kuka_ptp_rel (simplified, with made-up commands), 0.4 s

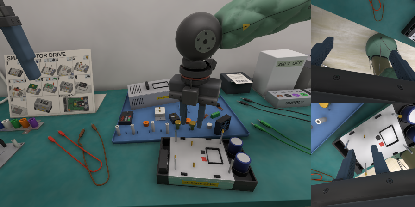R joints 126 19 -108 114 -60 73 -60, 584 99 987, 0 1 -100, -57 -82 -1, 32. L joints 2 123 22 116 130 -94 33, 532 444 1183, 0 0 -100, 0 -100 0, 110. Torso joints 475. Camera 278 228 1251, 84 -10 -53, -16 -98 -7

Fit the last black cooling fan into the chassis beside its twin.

R: PTP_REL {A1 1.35, A2 6.80, A3 -5.59, A4 0.64, A5 -0.63, A6 -0.36, A7 8.80}
R: GRIP(34.4)
L: PTP_REL {A1 0.05, A2 -0.04, A3 -0.02, A4 -0.07, A5 0.01, A6 -0.07, A7 -0.06}
